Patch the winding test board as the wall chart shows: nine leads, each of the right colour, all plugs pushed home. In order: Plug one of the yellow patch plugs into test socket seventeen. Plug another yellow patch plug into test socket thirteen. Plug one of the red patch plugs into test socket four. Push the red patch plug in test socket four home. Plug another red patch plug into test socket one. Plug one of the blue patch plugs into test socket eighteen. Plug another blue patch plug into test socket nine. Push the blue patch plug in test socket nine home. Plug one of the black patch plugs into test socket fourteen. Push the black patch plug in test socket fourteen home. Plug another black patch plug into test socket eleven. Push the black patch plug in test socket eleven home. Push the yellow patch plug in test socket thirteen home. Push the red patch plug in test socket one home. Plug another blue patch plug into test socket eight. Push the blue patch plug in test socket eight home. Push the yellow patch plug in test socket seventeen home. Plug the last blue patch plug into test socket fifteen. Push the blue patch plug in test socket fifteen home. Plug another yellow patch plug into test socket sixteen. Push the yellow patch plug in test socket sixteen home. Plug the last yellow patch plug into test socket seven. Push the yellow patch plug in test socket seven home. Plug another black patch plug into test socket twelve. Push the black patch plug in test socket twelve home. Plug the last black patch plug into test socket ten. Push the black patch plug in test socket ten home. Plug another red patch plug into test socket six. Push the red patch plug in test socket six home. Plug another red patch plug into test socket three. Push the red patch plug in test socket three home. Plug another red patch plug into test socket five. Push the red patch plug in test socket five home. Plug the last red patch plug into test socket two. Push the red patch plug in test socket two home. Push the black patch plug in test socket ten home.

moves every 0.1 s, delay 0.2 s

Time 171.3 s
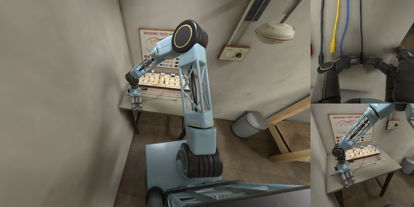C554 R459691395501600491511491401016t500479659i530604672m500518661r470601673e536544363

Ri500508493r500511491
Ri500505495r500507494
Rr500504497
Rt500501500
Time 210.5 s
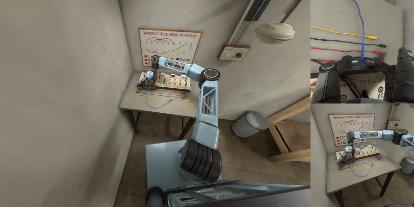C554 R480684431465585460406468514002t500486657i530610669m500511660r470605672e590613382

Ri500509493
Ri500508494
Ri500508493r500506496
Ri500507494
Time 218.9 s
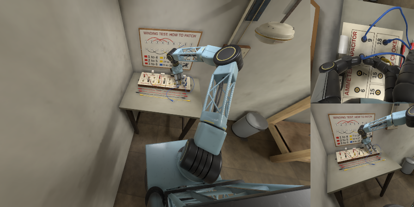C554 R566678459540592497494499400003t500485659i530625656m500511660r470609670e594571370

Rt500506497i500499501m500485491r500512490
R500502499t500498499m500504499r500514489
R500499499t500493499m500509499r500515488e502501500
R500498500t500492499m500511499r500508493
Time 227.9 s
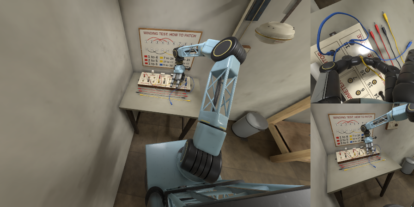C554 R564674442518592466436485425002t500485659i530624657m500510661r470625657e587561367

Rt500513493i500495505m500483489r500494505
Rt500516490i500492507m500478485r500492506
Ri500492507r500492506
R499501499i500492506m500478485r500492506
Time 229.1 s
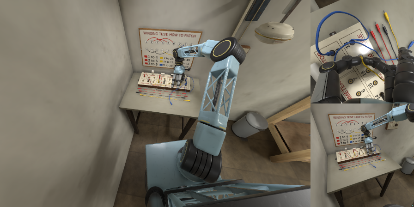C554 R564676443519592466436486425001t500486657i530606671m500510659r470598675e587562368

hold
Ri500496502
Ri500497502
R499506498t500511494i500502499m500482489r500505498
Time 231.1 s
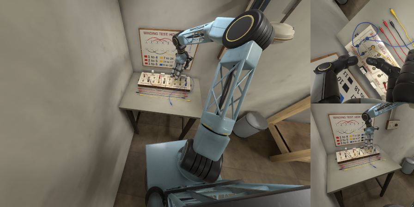C554 R565641449529596499420524445020t500477658i530625657m500520660r470624657e581532347

R486504472500545505500
R487504472501545505500
R487505472502545505500
R488505472503545505500
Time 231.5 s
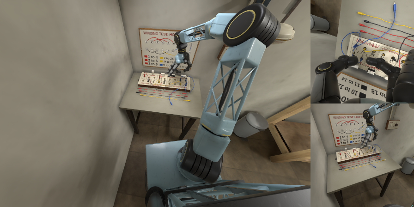C554 R560642437517598486402518508020t500477658i530625657m500520660r470624657e578528344

R488505471504545504500
R488504471504545503500
R487503472504544503500e492480473
R488504472505544502500e490479471
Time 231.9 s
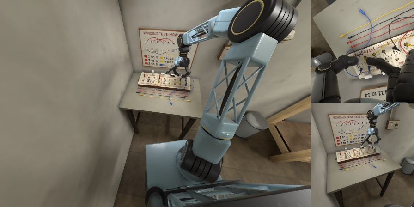C554 R553644423501599487435511575020t500477658i530625657m500520660r470624657e574520335

R489504471505545501500
R488503472505544500500
R488503473504543499500
R489503474504541498500
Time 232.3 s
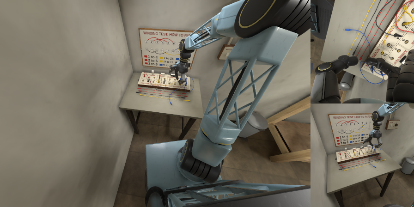C554 R548646411495600497497503600020t500477658i530625657m500520660r470624657e568511322

R490503475503539497500
R490503476503537497500
R490504477502535497500
R490503478502533497500
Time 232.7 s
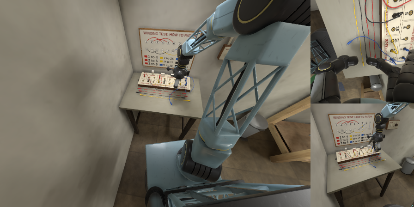C554 R543648401499600503553497585020t500477658i530625657m500520660r470624657e557504311

R491513480501532497500
R492528480501530497500
R493541483500526497500
R495547490500516498500
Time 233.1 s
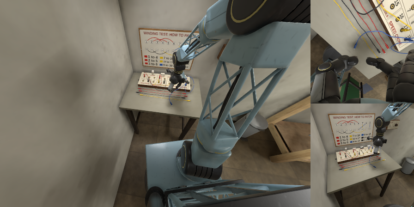C554 R540656392506600504586493551020t500477658i530625657m500520660r470624657e550503308

R498548496500507499500e496516536
R500538499e499514530
R500524500e499509519
R499510499501500500500
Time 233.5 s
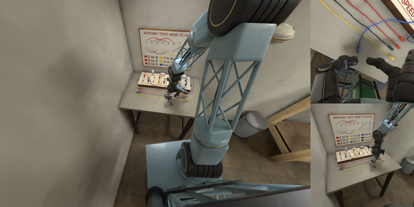C554 R539674390508600502591492542020t500477658i530625657m500520660r470624657e547509322

hold
hold
hold
R500511499500502500500m500499500
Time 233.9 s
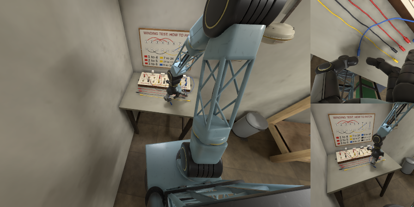C554 R539676390508600503591492541020t500477658i530625657m500520660r470624657e547510324

R499522497500505500500
R498531496500507500500t500502498i500499501m500496498r500498502
R498532496500507500500t500501500i500499500m500499500r500500499
R498529497t500501499m500498499r500499500
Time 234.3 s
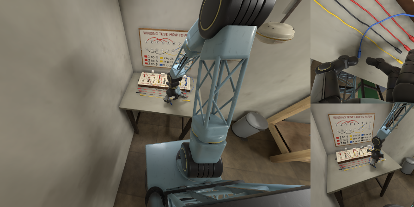C554 R539684389508600502593492535018t500478658i530625657m500519660r470624657e544514330

R500522499501502500500t500503499i500498502m500496499r500498502
R500511500501501500500t500501500i500503497m500500501r500503497
R502507500t500500502i500503497m500498499r500504497
Rt500501502i500498501m500497499r500498501
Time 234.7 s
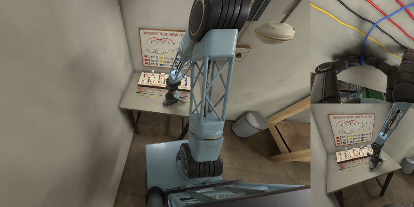C554 R538692388508600503595492531012t500481654i530621661m500516659r470620661e542518337

Ri500495504r500494505
Rt500500503i500494504m500498500r500492506
Rr500492506
Rt500499504i500499500m500501501r500496503e489503503
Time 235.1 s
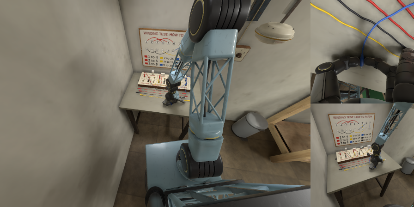C554 R538692388507600503595492531009t500482653i530614666m500514658r470617664e542518337

Ri500503498r500497502e484504503
Rt500498504i500507495m500503502r500501499e484504503
Ri500509493r500504497e485504504
Ri500508493r500507495e485504504
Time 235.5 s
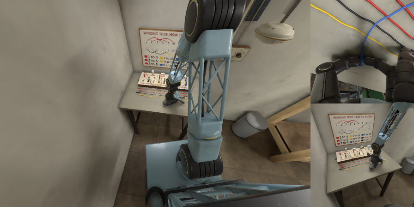C554 R538692388508600503595492531009t500482654i530614666m500514658r470613667e537518336

Rr500507495e485505503
Rt500499504i500504496m500501501r500505496e485505503
Rt500503502i500503497m500494498r500502498
R502505500t500508499i500501500m500486493r500498502
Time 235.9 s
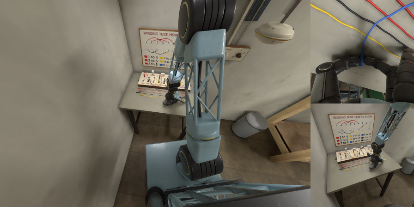C554 R538692388507600503595492531009t500482654i530618663m500514658r470620661e532518336

Rt500511497i500497502m500481489r500494505
Rt500511497i500495504m500482489r500493506
Rt500511497i500492506m500482490r500492506
Ri500492505r500494504
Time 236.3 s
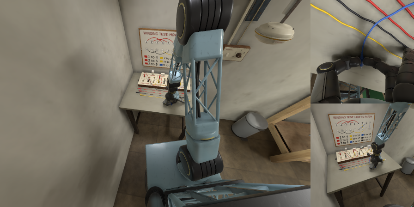C554 R538692388508600503595492531003t500484654i530614666m500511657r470614666e531518336

Rt500512496i500495503r500494504
R501503500i500496503m500482489
R501495500i500492505m500481489r500494504
R501483500499498501500i500493504r500494504
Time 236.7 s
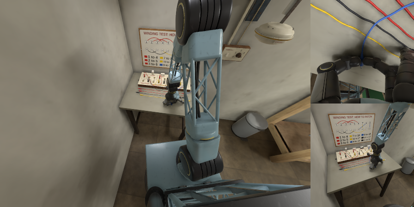C554 R538692388508600503595491531003t500485655i530610668m500511658r470611668e531518335

R501466500499494502500i500498501
R501454500499489503500i500498501
R500448500498486503500i500496502m500481487
R499448501498483503500
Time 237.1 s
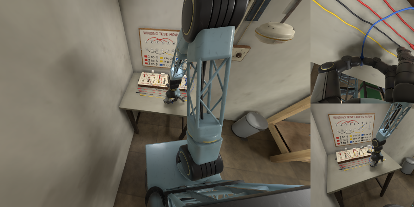C554 R538676388505600502590494542003t500485656i530604672m500511659r470605672e536511325

R499452503498477502500
R498459504499471500500i500497501
R497474507501465498500
R496488509503461497500i500497501
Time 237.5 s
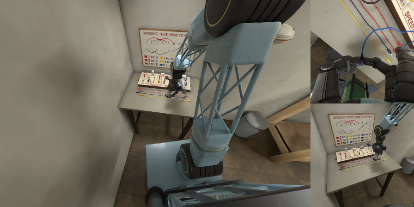C554 R537657390503600503569496573003t500485656i530599675m500511659r470605672e543503309

R495496510504460497500i500496501
R495497510505460498500
R495496509505462499500
R496496508505464499500
